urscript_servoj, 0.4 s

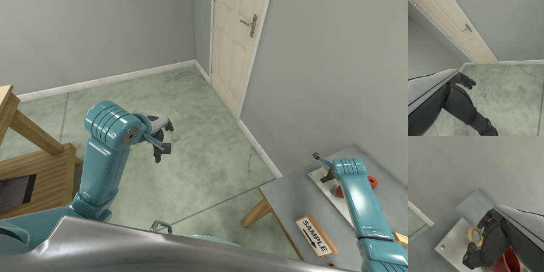R joints 12 24 -2 79 -8 -68 60, 458 -465 32, 0 0 -100, 55 -83 0, 23, tips 16 20 106, 17 73 107, 6 44 70. L joints 15 15 -19 143 5 -115 26, 368 180 268, 0 0 -100, -100 0 0, 96, tips 15 12 123, 21 -106 124, 4 -106 125. Torso joints 426. Base. Camera 107 12 675, 60 10 -80, 16 -99 0
servoj([0.2161, 0.4148, -0.0275, 1.3812, -0.1331, -1.1908, 1.0463]) # right
rq_move(194) # right
set_thumb([0.016, 0.020, 0.106]) # right
set_index([0.017, 0.073, 0.107]) # right
set_middle([0.006, 0.044, 0.070]) # right
servoj([0.2694, 0.2560, -0.3362, 2.4999, 0.0892, -2.0105, 0.4504]) # left
rq_move(0) # left
set_thumb([0.015, 0.012, 0.123]) # left
set_index([0.021, -0.106, 0.124]) # left
set_middle([0.004, -0.106, 0.125]) # left
set_torso([0.426])
set_base([0.000, 0.000, 0.0000])

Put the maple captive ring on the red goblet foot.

servoj([0.3474, 0.5287, 0.0306, 1.1454, 0.0057, -1.0645, 0.8932]) # right
rq_move(234) # right
set_thumb([0.016, 0.024, 0.106]) # right
set_index([0.018, 0.069, 0.106]) # right
set_middle([0.006, 0.044, 0.065]) # right
set_base([0.000, 0.000, -0.0001])
